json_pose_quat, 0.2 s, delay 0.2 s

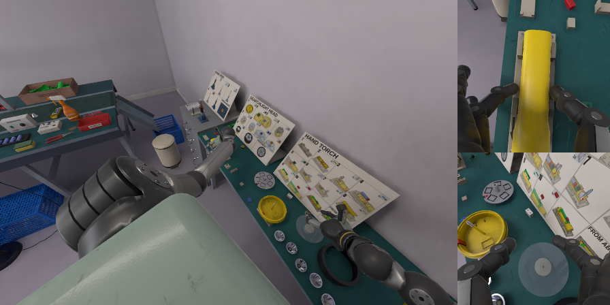R 535 -10 150, 50 58 -64, 75 -66 -1, 49, tips 0 -34 145, 23 103 129, 0 32 147, -23 100 131. L 579 636 51, 13 53 -84, 97 -25 -1, 42, tips 0 31 145, 23 -86 141, 0 -28 146, -23 -86 142. Base. Head 46 46. Camera 111 58 764, 48 50 -72, 72 -70 0
{"right": {"position": [0.535, -0.010, 0.150], "rotation": [0.179, -0.823, -0.374, -0.387], "gripper": 0.049, "thumb": [0.000, -0.034, 0.145], "index": [0.023, 0.103, 0.129], "middle": [0.000, 0.032, 0.147], "ring": [-0.023, 0.100, 0.131]}, "left": {"position": [0.579, 0.636, 0.051], "rotation": [0.176, -0.758, -0.588, -0.221], "gripper": 0.042, "thumb": [0.000, 0.031, 0.145], "index": [0.023, -0.086, 0.141], "middle": [0.000, -0.028, 0.146], "ring": [-0.023, -0.086, 0.142]}, "base": [0.000, 0.000, 0.000], "head": [0.798, 0.805]}

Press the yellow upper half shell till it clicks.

{"right": {"position": [0.535, -0.011, 0.150], "index": [0.023, 0.103, 0.128], "ring": [-0.023, 0.103, 0.129]}, "left": {"position": [0.579, 0.636, 0.057], "gripper": 0.046, "thumb": [0.000, 0.034, 0.145], "index": [0.023, -0.098, 0.133], "middle": [0.000, -0.030, 0.146], "ring": [-0.023, -0.098, 0.133]}}
